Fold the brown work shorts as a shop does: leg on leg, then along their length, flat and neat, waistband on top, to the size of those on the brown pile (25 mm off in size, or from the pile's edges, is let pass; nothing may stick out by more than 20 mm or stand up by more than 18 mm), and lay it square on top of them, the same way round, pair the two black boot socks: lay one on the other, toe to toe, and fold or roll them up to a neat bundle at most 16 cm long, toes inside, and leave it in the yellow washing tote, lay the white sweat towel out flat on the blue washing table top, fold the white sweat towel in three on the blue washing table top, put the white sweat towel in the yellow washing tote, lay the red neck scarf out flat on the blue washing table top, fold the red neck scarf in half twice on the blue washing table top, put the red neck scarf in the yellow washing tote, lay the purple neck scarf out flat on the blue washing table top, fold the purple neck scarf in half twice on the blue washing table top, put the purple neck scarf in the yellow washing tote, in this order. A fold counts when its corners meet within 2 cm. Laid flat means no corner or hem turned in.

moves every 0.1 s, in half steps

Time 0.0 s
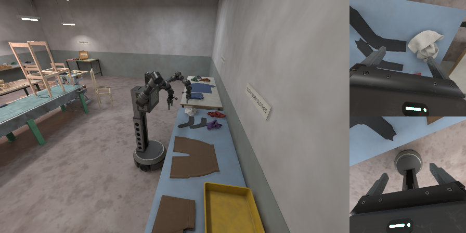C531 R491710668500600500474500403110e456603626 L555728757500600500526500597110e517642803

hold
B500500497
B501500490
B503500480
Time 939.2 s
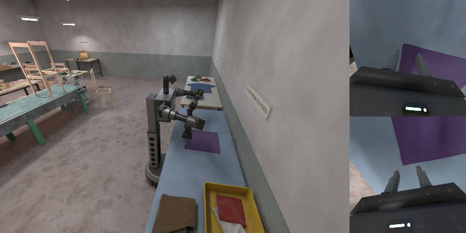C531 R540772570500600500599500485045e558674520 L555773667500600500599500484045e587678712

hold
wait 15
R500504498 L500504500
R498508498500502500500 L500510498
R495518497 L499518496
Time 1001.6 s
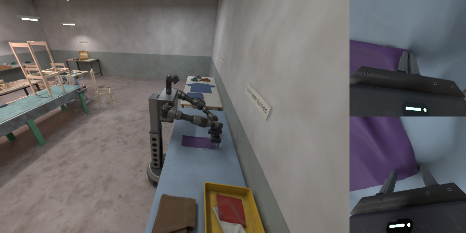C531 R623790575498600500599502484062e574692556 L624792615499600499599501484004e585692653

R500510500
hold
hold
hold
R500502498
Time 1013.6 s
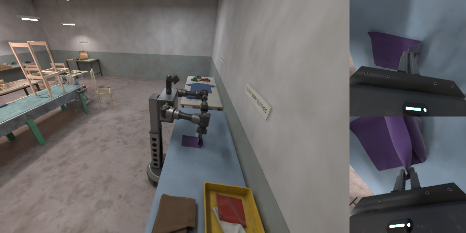C531 R577762580486599503598514484013e569669526 L581759621486599502598514484004e596666675

R480504503498500490500 L476506504498500490500
R474506504498500488500e502500500 L470508503498500488500
R470506503498500486500e502498502 L464510504498500486500
R466508503498500486500 L462510506498500486500
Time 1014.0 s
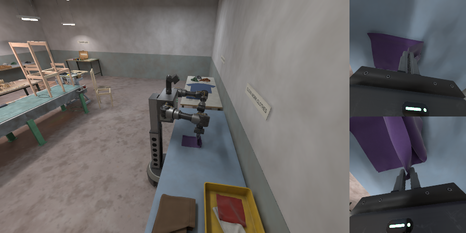C531 R571763581495600501599505484013e569669526 L575761622495600501599505484004e595667674

R468508505498500486500 L464510506498500486500
R470508505498500488500 L468508505498500488500e497500480
R476506504498500490500 L474506502498500490500e494492477
R482504503499500492500e507492517 L480504503499500492500e497486478
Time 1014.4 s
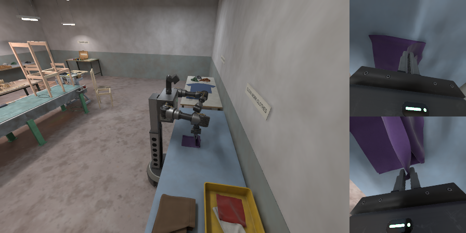C531 R566765582503600500599497484013e570670527 L569762623503600499599497484004e595668670

R488502502e507482519 L486504502e497486482
R492500501498500498500e508482515 L492504501500500498500e496486486
Re504492510 L496500501
hold
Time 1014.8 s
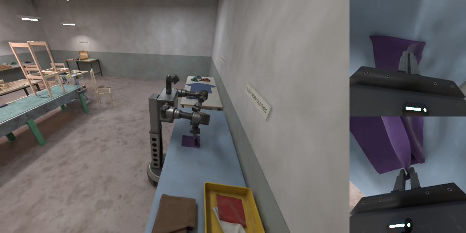C531 R564765582505600499599495484013e571667530 L567763623505600499599495484004e594665668

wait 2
L500500500
R500500500
R502500500 L504500499500500498500 B499500500
R506500499 L506500499 B497500500
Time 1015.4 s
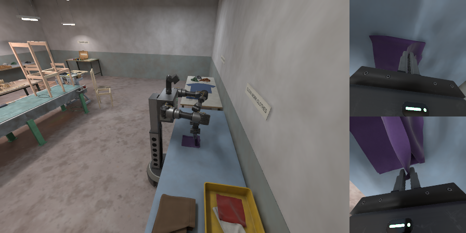C531 R565765582504600499599495484013e571668530 L568763623505600499599495484004e594665668

R508500499 L508500499 B496500500
R510500498 L510500498 B494500500
R512500498 L514500498 B493500500
R516500497 L516500497 B491500500
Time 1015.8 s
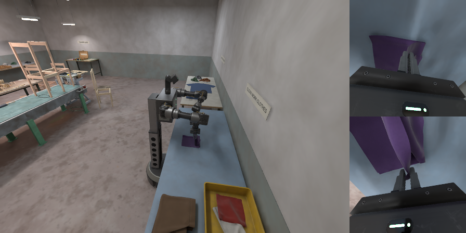C531 R564765582504600499599496484013e568667530 L567763623505600499599495484004e592665669

R520498497500500498500 L518498497 B491500500
R522498497 L522498497 B489500500
R524500496 L524498498 B488500500
R526500496 L526500498 B487500500
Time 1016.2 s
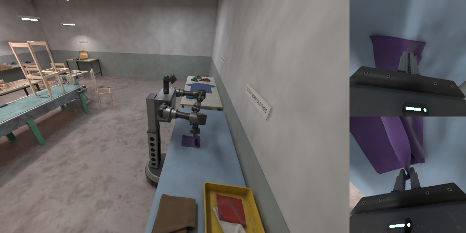C531 R565765582505600499599495484013e563667530 L567763623505600499599495484004e587665671

R528500496 L528500496 B486500500
R530500495 L530500495 B485500500
R532500495 L532500495 B484500500
R532498495 L532500495 B484500500
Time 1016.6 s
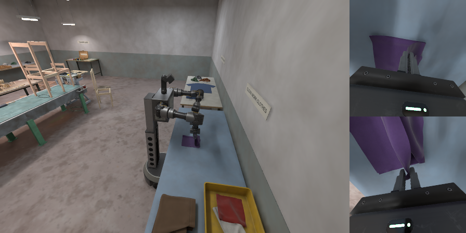C531 R564765582505600499599495484013e557667530 L567763623505600499599495484004e582665673

R532498495e500494502 L532500495 B484500500
R532500495e500492502 L534500497 B484500500
R534500497 L534498497e500490502 B483500500
R534500495 L534498495 B483500500
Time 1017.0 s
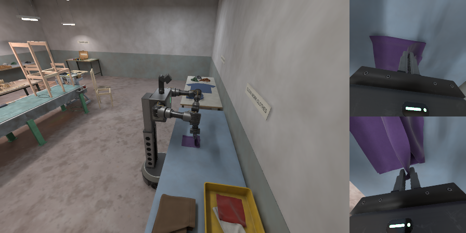C531 R564765582505600499599495484013e550666531 L567763623505600499599495484004e575664676

R532498495 L532498495 B483500500
R530502495 L532502495 B484500500
R534498497 L534500495 B484500500
R534498497 L532500495 B484500500
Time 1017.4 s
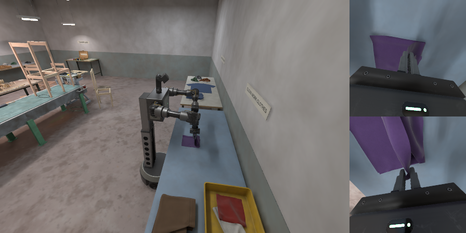C531 R564765582505600499599495484013e543666533 L567763623505600499599495484004e568664676

R532500497 L530500497 B484500500
R528500496 L528498496 B486500500
R526500496 L526498496 B487500500
R526500496 L526500496 B488500500
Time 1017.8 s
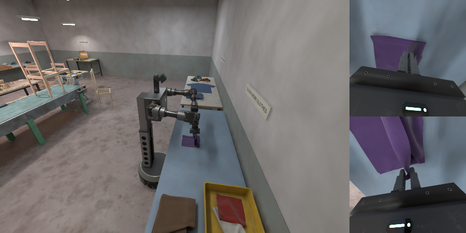C531 R564765582505600499599495484013e537666535 L566763623505600499599495484004e561664677

R524500496 L524502496 B489500500
R520500497 L522500497 B490500500
R518500497 L518500497 B491500500
R514500498 L514500498 B492500500
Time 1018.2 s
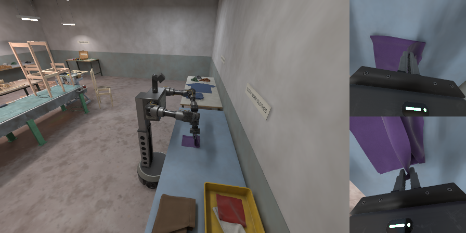C531 R564765582505600499599495484013e533666537 L566763623505600499599495484004e557664677

R512500498 L512500498 B494500500
R510500498 L510500498 B495500500
R508500499 L508500499 B497500500
B498500500
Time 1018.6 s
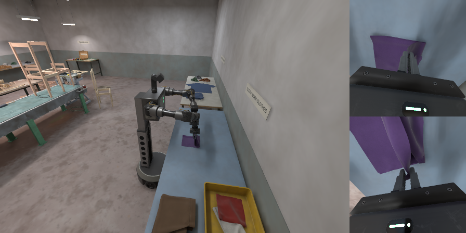C531 R564765582505600499599495484013e531666538 L567763623505600499599494484004e554664677

hold
hold
hold
R498500500 L498502500
R496502501500500498500 L496502501500500498500
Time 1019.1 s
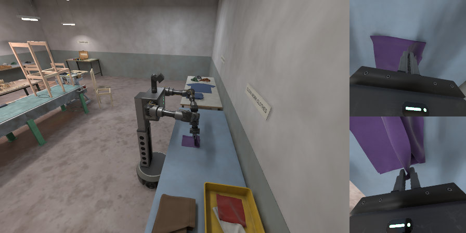C531 R563765582505600499599495484013e531666538 L566763623505600499599494484004e554664677

R492504501 L490506502499500496500
R488508500499500496500 L486508502499500496500
R482510501499500494500 L480512503499500494500
R478514501499500492500 L478514503499500492500
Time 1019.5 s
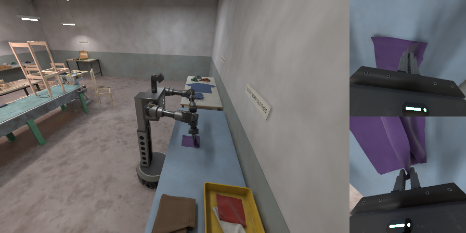C531 R561767582509600498598491484013e531667537 L563765624509600498598491484004e554665677

R476516504499500492500 L474518504499500492500
R474518504500500490500 L474522504498500490500
R474520504500500490500 L474524504498500490500
R474522502498500490500 L472524502498500490500
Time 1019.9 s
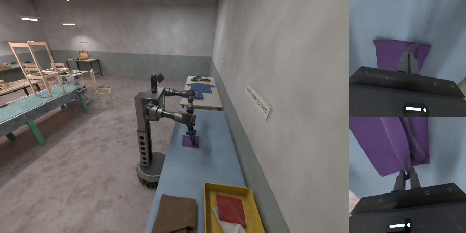C531 R555771583516599498597484484013e530670535 L558770624516599497597484484004e555669677

R476524502498500490500 L474524502498500490500
R476524502498500490500 L474526504498500490500
R478524501498500488500 L476528504498500488500
R476526504498500488500 L478528503498500488500
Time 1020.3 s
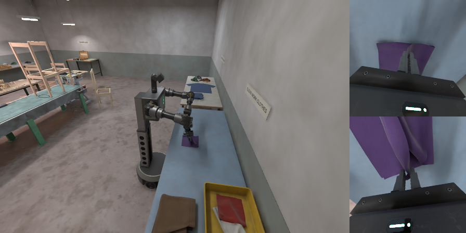C531 R551776583524597496596476484013e530675535 L553776625523597496596476485004e554673676

R478528503498500488500 L478528503498500488500
R480528503498500488500 L480528503498500488500
R480528503498500488500e502524512 L478530503498500486500e490524475
R482526503498500488500 L480530503498500486500
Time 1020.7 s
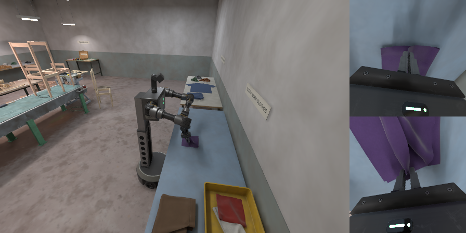C531 R547782584532595495593468485013e530680536 L548782626532595495593467485004e552679672

R484524501498500488500 L482526503498500488500
R486522500498500488500 L484524503498500490500
R488520502498500490500 L488520502498500490500
R490514502499500494500 L490518500499500492500
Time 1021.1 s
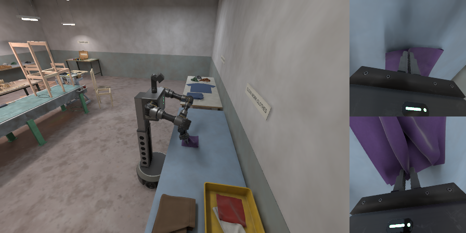C531 R544786584539592494591461485013e529686538 L545786626539592493591461485004e550684668

R492510501499500496500 L494512501
R496506501
L498502500500500498500
hold
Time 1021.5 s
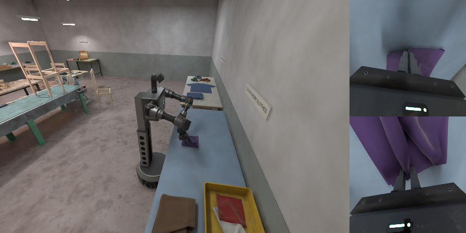C531 R543788584540591494590460485013e529688539 L545788626540591493590459486004e550686667

hold
hold
R498500500500500500493
R498500500500500502500
R496500501501500506500
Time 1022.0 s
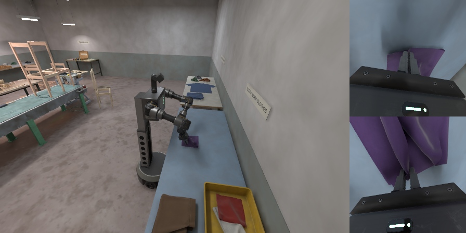C531 R543788584539592494591461485011e529688539 L545788626540591493590459486004e550686667

R494500501502500510515
R490502502502500512500
R488502502502500512529
R488500502502500514500
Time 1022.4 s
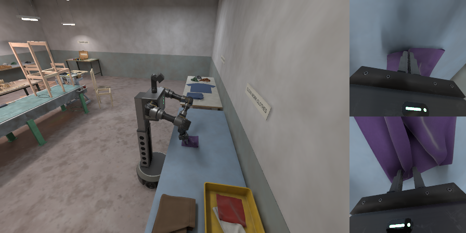C531 R541788585531595495594468485033e529687538 L545788626540591493590459486004e550686667

R488500502502500514525
R486500502502500514500
R486500502502500514510
R486500502502500514500
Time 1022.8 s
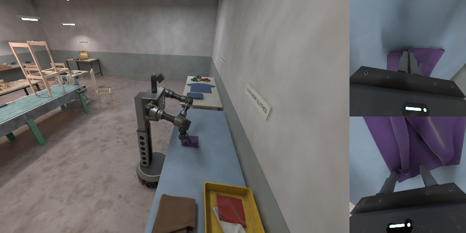C531 R538788585522598497596478484061e529686536 L545788626540591493590459486004e550686667

R486500502502500514508
R486500502502500512500
R488498502502500510503
R490500502501500508500
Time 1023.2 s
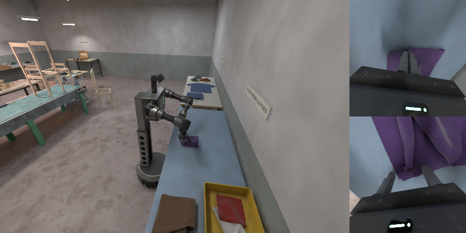C531 R536788586514599498598486484072e528686536 L545788626540591493590459486004e550686667

R494500501
R496500501500500502500
hold
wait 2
R502500502500500502500
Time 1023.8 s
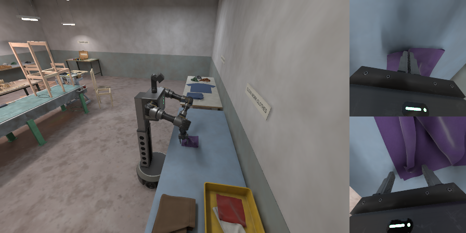C531 R535788586512599498598488484072e528686535 L545788626540591493590459486004e550686667

R503500504 L500500500500500498500
R505500507501500504497e506492511 L500500500499500496500
R506500509501500506500 L500500500499500494500
R506500511501500508500 L500500500499500492500
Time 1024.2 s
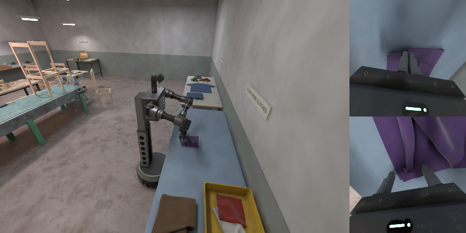C531 R536788587509600499598491484070e529685537 L545788626542590493589457486004e549687666

R506500515502500510497 L500500500499500492500
R505500517502500512495 L500500502500500490500
R501502520502500512500 L500500502500500486500
R497502521502500510497 L500500500497500484500
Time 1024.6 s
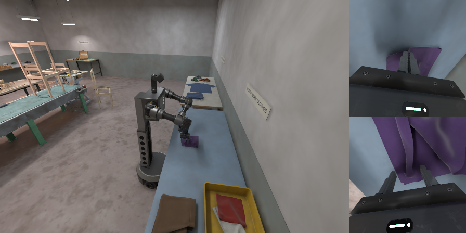C531 R537788590501600500599499484064e530685540 L545788626549587492586451486004e547688663

R493502521501500508500 L500500500497500484500
R489502518501500508497 L500500500497500484500
R482502515501500506500 L498500500497500484500
R481502509501500506497 L500500500497500484500
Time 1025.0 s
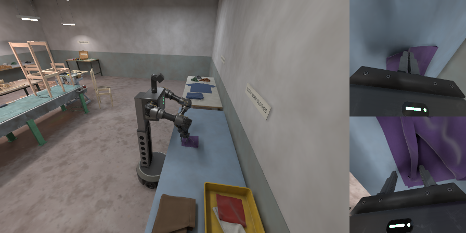C531 R535789594496600501599504484058e531686543 L545788626558581490580441487004e544692658

R479500507 L500500498497500484500e476512461
R479500505500500502497 L500500498497500484500
R478500503500500502500 L498500500498500486500e469500448
R480502503 L498500500498500488500e467492443
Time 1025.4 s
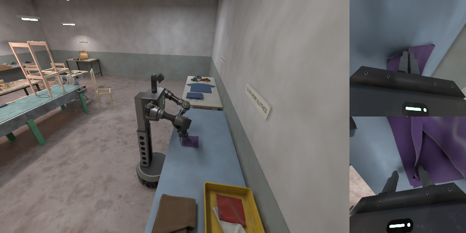C531 R530789595494600501598506484052e531687543 L545788626566574489573433488004e539694650

R482502501 L502498500500500490500
R484502499500500500496
R488502498 L502500502
R492502499
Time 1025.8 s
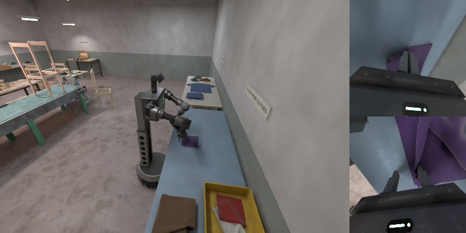C531 R527789595493600501598507484048e530688543 L545788626569571489570430488004e536693644

R494502499 L502500500498500498500
R496500499
hold
hold
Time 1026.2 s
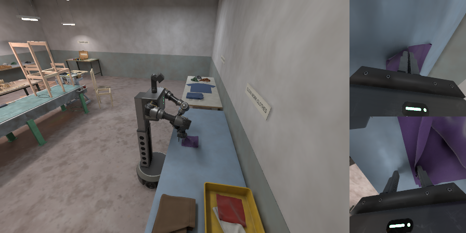C531 R526789595493600501598507484048e530688543 L545788626570571488570429489004e536694645

R500500500
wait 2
R500498500 L502498500500500502500
R502496500 L504496499501500504500
R504490499 L506490501501500508500
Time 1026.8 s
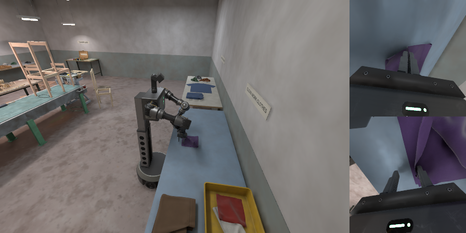C531 R526789595493600501598507484048e530688542 L546787626568572488571431489004e537693645

R504486499500500498497 L510484500502500510500
R506482499 L516476499502500514500e537460543
R506480497499500496495 L520470497503500518500e544458560
R508476497499500496500 L526468496503500520500e547450565
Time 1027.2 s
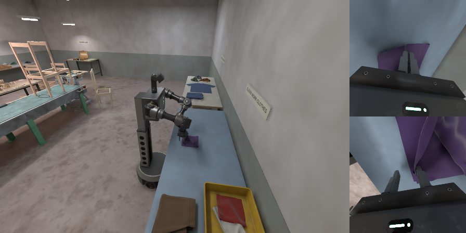C531 R527785594495600501599505484043e531685542 L549782626560579490578439487004e544685653

R508476497499500496500 L530466495503500520500
R508476497 L532464495501500518500
R507478495500500498496 L532464495501500516500
R507480493500500498500 L536464494502502512500
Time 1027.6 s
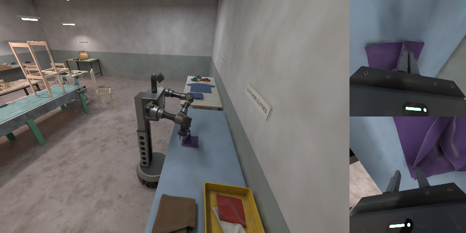C531 R529780594497600501599503484039e531681541 L556775625550586492585449486004e550675664

R505482491 L536466494502502512500
R505480491500500498500 L538468494502500512500
R505480491500500498495 L540470494502500512500
R505480491500500498500 L543474493502500512500
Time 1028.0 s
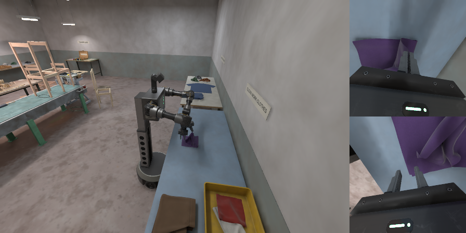C531 R530776592499600501599501484034e531678539 L564769623543590493589457485004e553668671

R504480489500500498496 L546480495500500512500
R506478487 L546488495500500512500e506486513
R508478485500500498496e498472488 L550496494502500512500
R507478483e496474488 L549502492502500510500
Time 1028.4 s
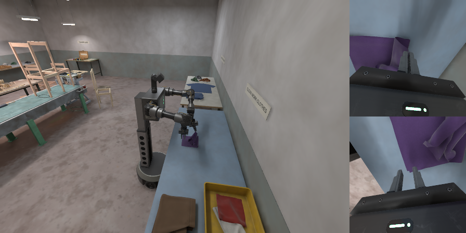C531 R532772589500600500599500484026e530674536 L574767622534594494592465485004e554664675

R507476481500500500495 L549504492501500508500
R507478481 L547506492501500506500
R507480481498500500495 L549508492501500506500
R507482483 L549508492501500506500
